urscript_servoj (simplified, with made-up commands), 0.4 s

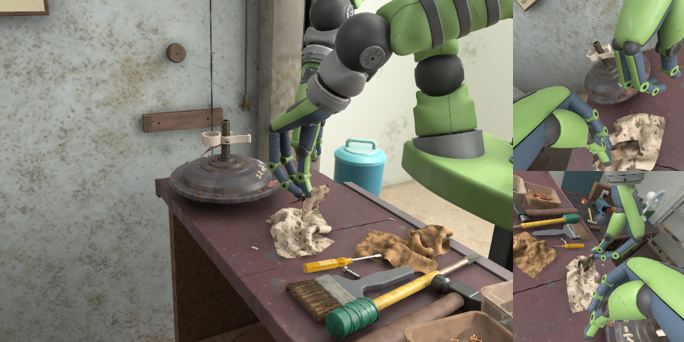R joints -40 27 -19 108 -7 23 -8, 584 -10 104, -8 -5 -100, 82 56 -9, 18, tips 15 24 147, 23 57 144, 6 57 144. L joints 2 36 18 88 -10 40 -43, 681 104 95, -5 7 -100, -54 84 8, 0, tips 15 -28 146, 23 -42 144, 6 -41 144. Torso joints 391. Camera 1099 760 430, -43 -82 -37, -89 45 2
right: servoj([-0.6967, 0.4769, -0.3268, 1.8813, -0.1203, 0.3991, -0.1399])
right: rq_move(216)
right: set_thumb([0.015, 0.024, 0.147])
right: set_index([0.023, 0.057, 0.144])
right: set_middle([0.006, 0.057, 0.144])
left: servoj([0.0406, 0.6209, 0.3149, 1.5344, -0.1674, 0.6982, -0.7476])
left: rq_move(255)
left: set_thumb([0.015, -0.028, 0.146])
left: set_index([0.023, -0.042, 0.144])
left: set_middle([0.006, -0.041, 0.144])
set_torso([0.391])

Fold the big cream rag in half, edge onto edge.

right: servoj([-0.7313, 0.5904, -0.3581, 1.8459, -0.1159, 0.3234, -0.0652])
right: rq_move(217)
right: set_thumb([0.015, 0.025, 0.147])
right: set_middle([0.006, 0.058, 0.144])
left: servoj([0.1242, 0.3476, 0.2582, 1.9020, -0.1299, 0.5090, -0.6460])
left: set_thumb([0.015, -0.035, 0.146])
left: set_index([0.021, -0.037, 0.141])
left: set_middle([0.006, -0.038, 0.142])
